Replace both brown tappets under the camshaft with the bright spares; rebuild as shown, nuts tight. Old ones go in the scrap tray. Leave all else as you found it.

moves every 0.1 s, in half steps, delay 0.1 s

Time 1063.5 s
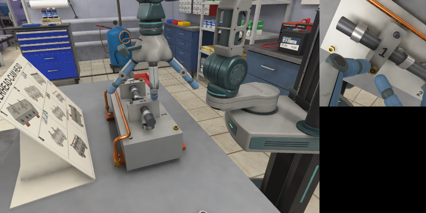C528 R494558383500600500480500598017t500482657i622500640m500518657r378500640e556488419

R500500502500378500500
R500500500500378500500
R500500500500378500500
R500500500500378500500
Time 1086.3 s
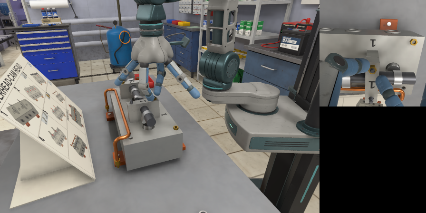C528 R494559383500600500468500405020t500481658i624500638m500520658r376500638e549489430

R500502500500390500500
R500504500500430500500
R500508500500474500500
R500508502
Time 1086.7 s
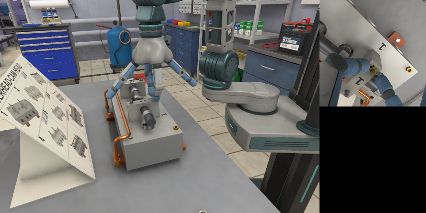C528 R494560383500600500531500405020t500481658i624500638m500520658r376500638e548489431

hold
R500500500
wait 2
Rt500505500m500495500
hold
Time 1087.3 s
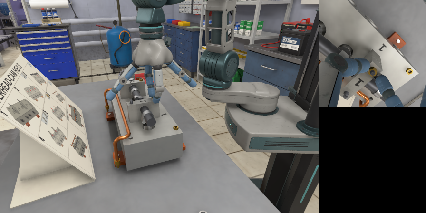C528 R494561383500600500531500405020t500481658i624500638m500520658r376500638e548489431

Rt500505500m500495500
Rt500501500m500495500
Rt500502499m500499499
Rt500514492i498500502m500481488r503500502
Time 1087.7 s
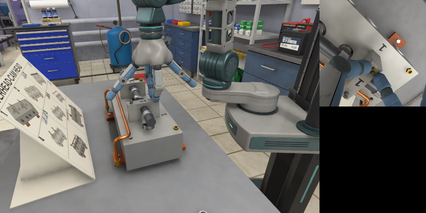C528 R494560383500600500531500405011t500484658i624500638m500515658r376500638e548489431

Rt500526483i495500505m500465473r507500506
Rt500531477i493500506m500457463
Rt500523484i493500506m500466471r507500505
Rt500523483i493500505m500465470r507500505
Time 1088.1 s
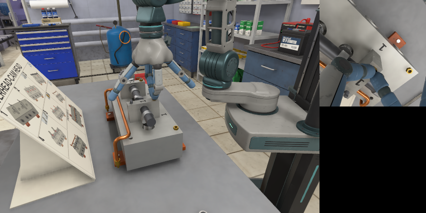C528 R494560383500600500531500405000t500492654i619500642m500507653r382500643e548489431

Rt500524482i493500505m500465469r507500505
Ri493500505m500464467r507500505
Rt500525481i493500505m500463466r507500505
R500504500500504500500i493500505r507500504
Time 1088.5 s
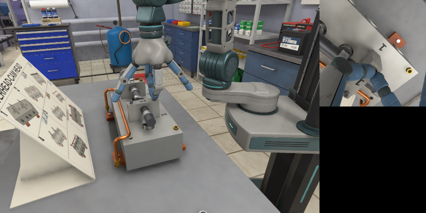C528 R494560383500600500531500405000t500492654i611500648m500507654r390500649e548489431

R500504500500530500500i494500504r507500504
R500504500500556500500i497500502r508500504
R500504500500572500500r507500504e498500500
R500504500500574500500
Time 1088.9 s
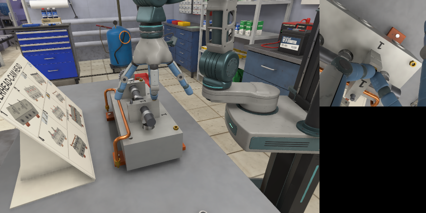C528 R494560383500600499511499401000t500492654i605500653m500508654r397500653e548489431

R500504500500574500500
R500506500500576498500
R500506500500576498500
R502506500500570498500
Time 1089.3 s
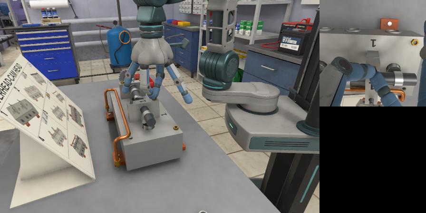C528 R494560383500600500452499412000t500492654i605500653m500507653r402500656e548489430

R502506500500544500500
R500506500500518500500
R500506500
hold
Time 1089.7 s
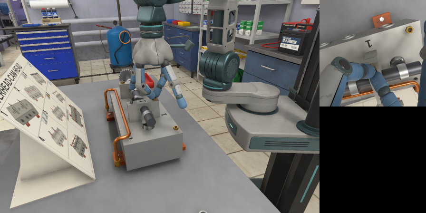C528 R494560383499600500431499427000t500492654i605500653m500507654r402500656e549489430

hold
R500500500500500500500
hold
hold
hold
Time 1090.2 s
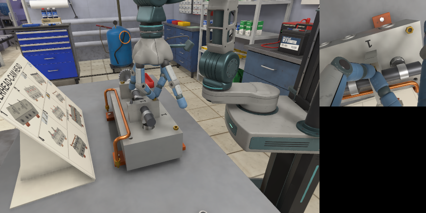C528 R494560383500600500432499427000t500492654i605500653m500507654r402500656e549489430

Rt500524482i501500499m500465468r499500499
Rt500513491i508500495m500478483r490500494
Rt500497500i510500493m500500498r485500491
Rt500489504i516500488m500512504r480500487
Rt500487504m500514504r482500487
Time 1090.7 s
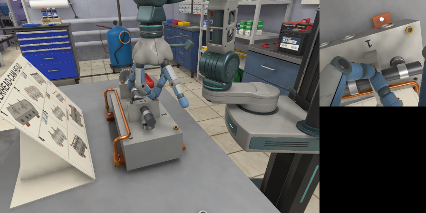C528 R494560383499600500432499427000t500491654i613500648m500507653r392500650e549489430

Rt500489504i509500492m500515505r487500490
Rt500497501m500506502
Rm500501501
hold
hold
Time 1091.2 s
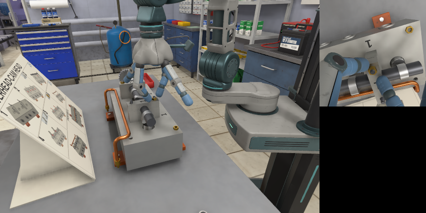C528 R494560383500600500431499427022t500480658i624500639m500521658r376500638e549489430

Rm500499500
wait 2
R502484496500506500500
R508470492500510500500
R513476485500514500500
R519490479500518498500
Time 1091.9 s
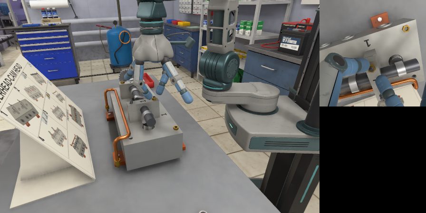C528 R494557382499600500429499430021t500480658i624500638m500520658r376500638e550489429

R530496464500528498500
R539498452500536500500
R543500447500538500500
R541500451500536500500
